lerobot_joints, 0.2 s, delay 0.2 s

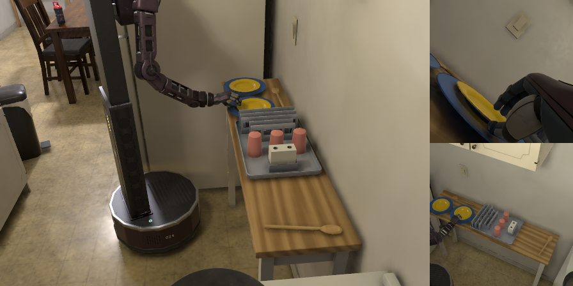R joints -18 17 -7 72 -125 -37 151, 386 -312 33, 69 -25 -68, 64 -24 73, 16, tips 13 26 104, 18 55 105, 4 55 105, -10 55 102, -23 57 92. Torso joints 902. Base. Camera -336 -1769 871, 32 78 -54, 91 -41 -4
{"j1.pos": -17.6, "j2.pos": 17.3, "j3.pos": -6.8, "j4.pos": 72.0, "j5.pos": -124.6, "j6.pos": -36.7, "j7.pos": 150.6, "grip.pos": 20, "thumb_x.pos": 12.7, "thumb_y.pos": 25.5, "thumb_z.pos": 104.3, "index_x.pos": 17.7, "index_y.pos": 54.5, "index_z.pos": 105.4, "middle_x.pos": 3.6, "middle_y.pos": 54.5, "middle_z.pos": 105.0, "ring_x.pos": -10.3, "ring_y.pos": 55.2, "ring_z.pos": 102.2, "little_x.pos": -23.2, "little_y.pos": 56.7, "little_z.pos": 92.2, "t1.pos": 901.7, "forward.pos": 0.0, "left.pos": 0.0, "turn_left.pos": 0.0}

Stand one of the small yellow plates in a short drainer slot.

{"j1.pos": -13.1, "j2.pos": 18.1, "j3.pos": -8.4, "j4.pos": 66.7, "j5.pos": -124.7, "j6.pos": -37.0, "j7.pos": 152.3, "grip.pos": 23, "thumb_x.pos": 12.3, "thumb_y.pos": 24.3, "thumb_z.pos": 105.1, "index_x.pos": 17.7, "index_y.pos": 54.4, "index_z.pos": 105.7, "middle_x.pos": 3.6, "middle_y.pos": 54.8, "middle_z.pos": 105.7, "ring_x.pos": -10.3, "ring_y.pos": 55.1, "ring_z.pos": 102.2, "little_x.pos": -23.1, "little_y.pos": 56.5, "little_z.pos": 92.1, "t1.pos": 901.6, "forward.pos": 0.0, "left.pos": 0.0, "turn_left.pos": 0.0}
